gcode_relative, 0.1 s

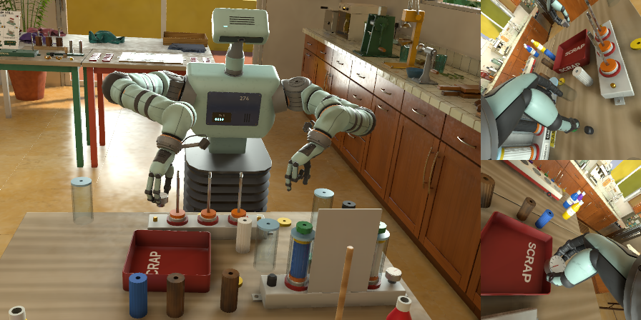R 684 -240 968, 0 0 -100, 83 -55 0, 28, tips 13 19 104, 20 59 106, 5 59 105. L 632 116 980, 0 0 -100, -59 81 0, 34, tips 13 -7 104, 13 -71 106, 5 -36 62. Base. Camera 1814 -223 1518, -92 14 -37, 13 99 7

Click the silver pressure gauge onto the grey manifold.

T1 G91 G1 X0.0 Y23.0 Z7.0 A-0.1 B-0.1 C0.7 S13.2
T2 G91 G1 X0.0 Y0.0 Z0.0 A0.0 B0.0 C0.0 S34.3
